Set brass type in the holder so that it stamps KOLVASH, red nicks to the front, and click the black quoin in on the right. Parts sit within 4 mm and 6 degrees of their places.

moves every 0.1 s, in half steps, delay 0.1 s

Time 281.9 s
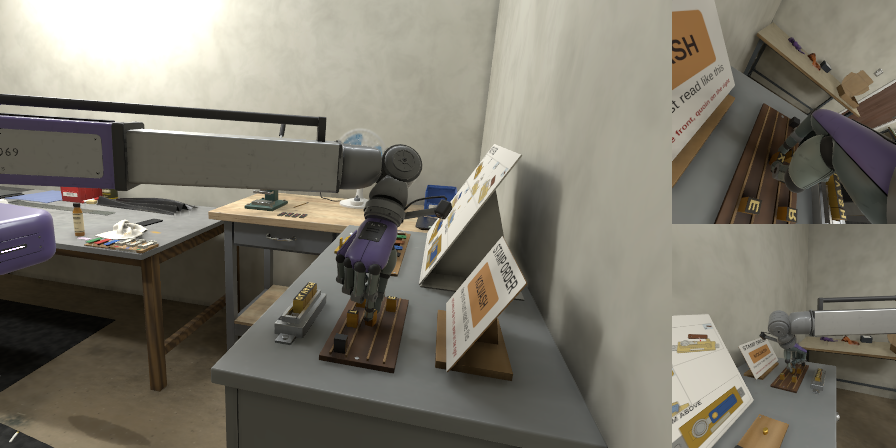C515 R516571398500600500454500411000t515535622i516562622m506536585r491531577l482532569e498519421

Rt501511496i502487497m500498496r500499496l502500496
Ri501489497m500498496r500499496l502499496
Rt501511497i501491498m500499496r500499496l501499496
Rt501509497i501493498m501499496r500499496l501499496
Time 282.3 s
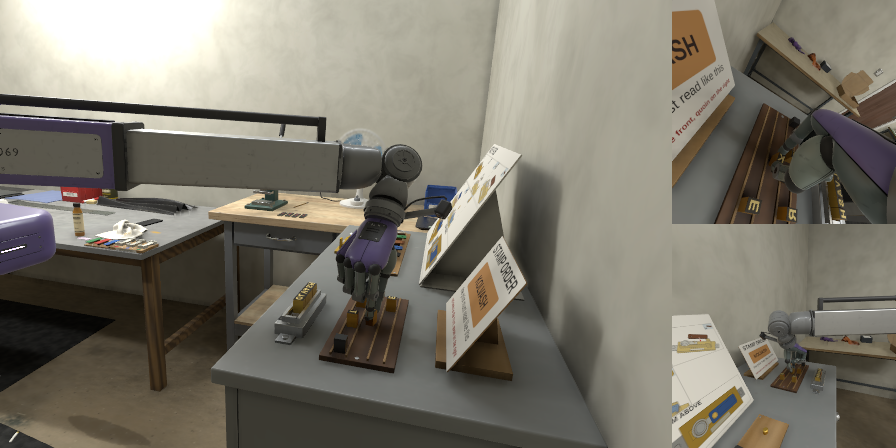C515 R516571398500600500454500411000t515535622i516561622m506533580r492530573l484530563e498519421

R497496499t501510497m501499496r500499496
R497484499t502513496i502491498m500499496r500499496l501500498
R497468499t502513495m500499496r500499496l500501498
R496458499i501490497m500500496r500500496
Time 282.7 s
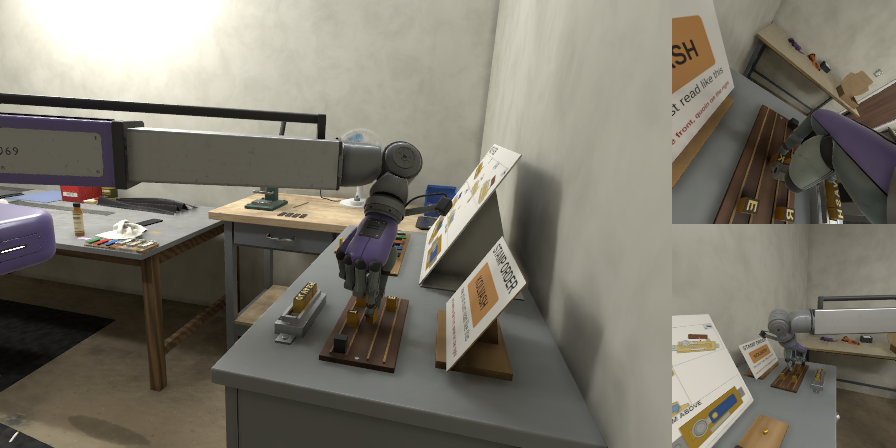C515 R516569398500600500454500411000t515535622i516561622m507532575r492528569l484530560e498517421

R494454500498496501500r500500496l500501499
R487468498498478501500
R474486498500458500500t502511496i502488497m500500498r500500497l500500499
R461498496500436500500
